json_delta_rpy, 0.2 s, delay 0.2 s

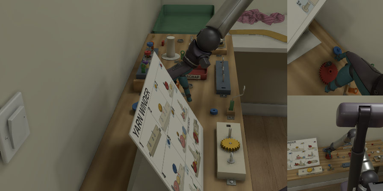R 688 207 39, 0 1 -100, 96 26 0, 95, tips 15 -8 124, 24 102 126, 7 103 126, -10 41 66, -22 39 59. Base. Camera 511 1317 673, 22 -85 -48, -97 -23 -3

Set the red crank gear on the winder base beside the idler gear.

{"arm": {"position": {"x": -0.4, "y": 0.0, "z": -1.1}, "rotation": {"roll": 0.0, "pitch": 0.0, "yaw": -0.2}, "grip": 1.00}}
